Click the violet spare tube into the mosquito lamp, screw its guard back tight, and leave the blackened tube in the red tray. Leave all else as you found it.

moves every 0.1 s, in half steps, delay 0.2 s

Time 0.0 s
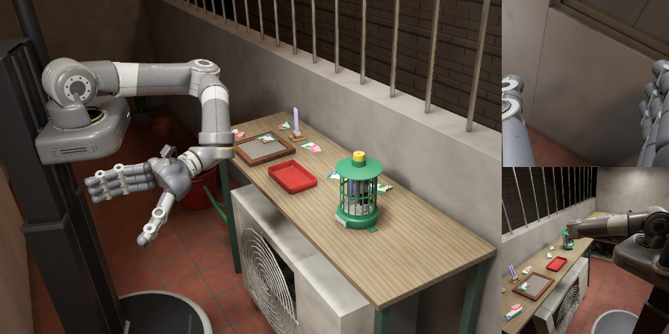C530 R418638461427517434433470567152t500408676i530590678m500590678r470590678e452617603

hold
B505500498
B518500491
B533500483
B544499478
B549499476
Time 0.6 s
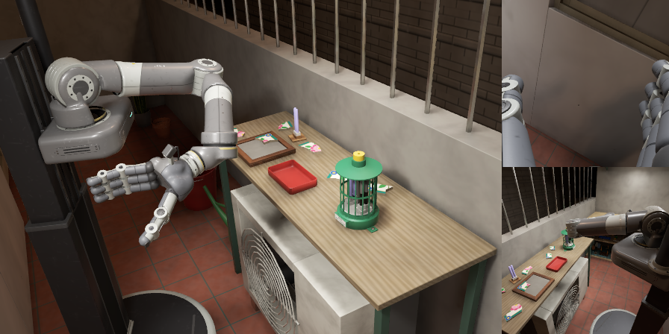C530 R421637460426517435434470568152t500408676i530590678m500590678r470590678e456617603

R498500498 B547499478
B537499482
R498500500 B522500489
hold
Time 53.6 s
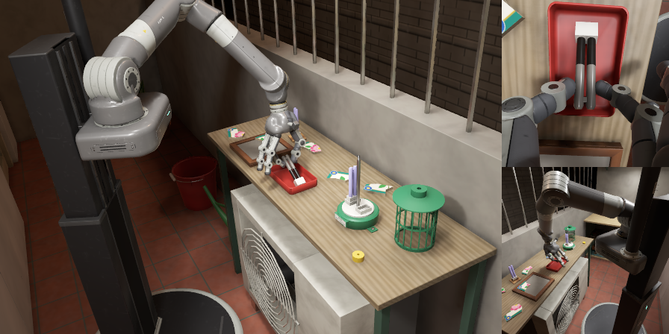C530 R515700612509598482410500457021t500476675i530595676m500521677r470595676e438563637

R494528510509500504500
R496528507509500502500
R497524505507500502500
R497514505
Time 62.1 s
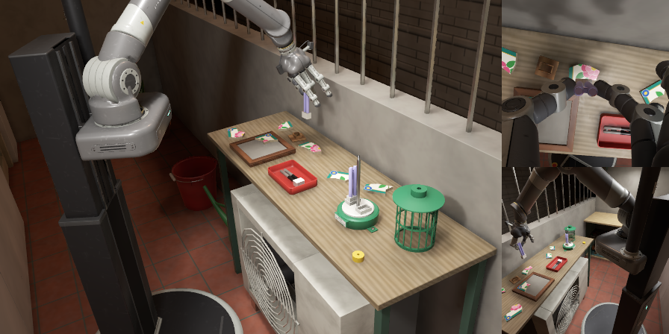C530 R538657659532594515552496415020t500477675i530594676m500520677r470600674e443534616

R537484408495468505500
R533486411495468505500
R534486413497468505500
R536488413499468504500
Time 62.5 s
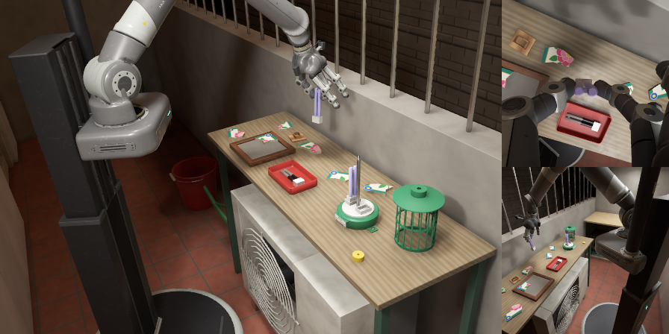C530 R546653638524595518572495430020t500477675i530594676m500520677r470598675e455528599

R536488413499468504500
R532490414499466504500
R532492414499466504500
R534492413501468504500
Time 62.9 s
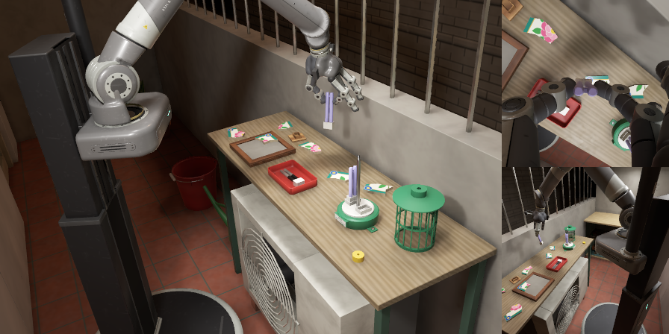C530 R554650619516596522587497451020t500477675i530594676m500520677r470598675e464527584

R534492413503468503500
R532494414503468503500
R531496412502468501500
R532496407504468501500
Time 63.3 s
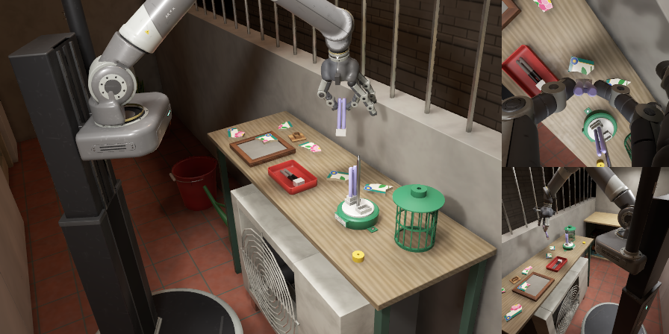C530 R561648600507596526597499475020t500477675i530594676m500520677r470598675e472531570

R532498405505468503500
R531502401504468501500
R528504400504468501500
R524508399506470500500
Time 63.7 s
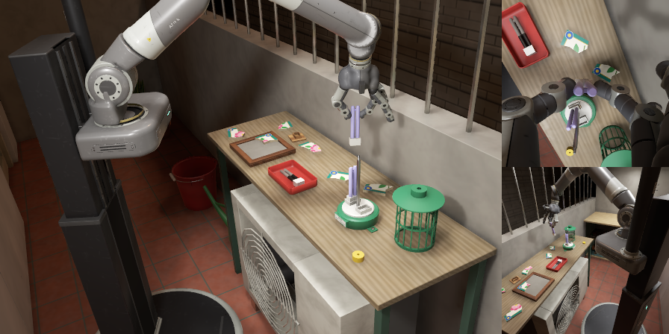C530 R568647579499596529600501500020t500477675i530594676m500520677r470598675e479538557

R520514398506472500500
R510526399506474500500
R497540406506474500500
R479558425506478499500
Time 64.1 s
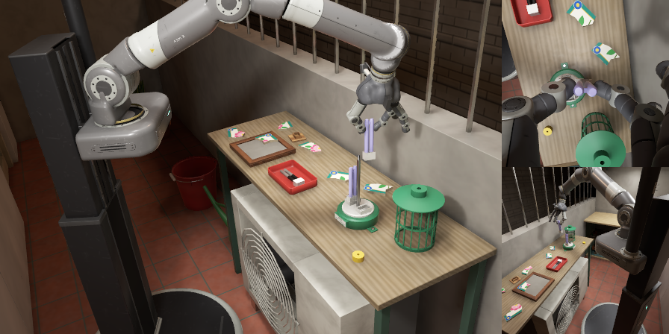C530 R573649557491594532597501523020t500477675i530594676m500520677r470598675e486551543

R468574446504482499500
R467580469502488500500
R476576487502494500500
R487562497
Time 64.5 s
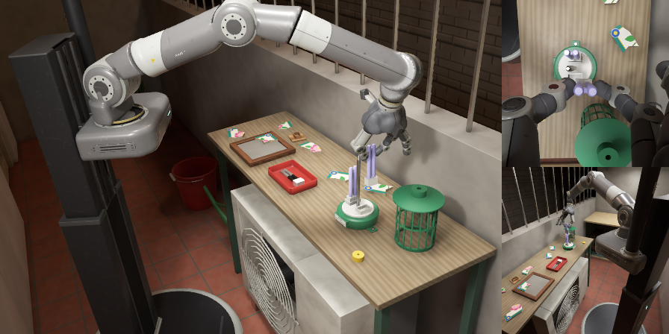C530 R569661540486593535592499540020t500477675i530594676m500520677r470598675e489561533

R496542499
R500520500
hold
hold
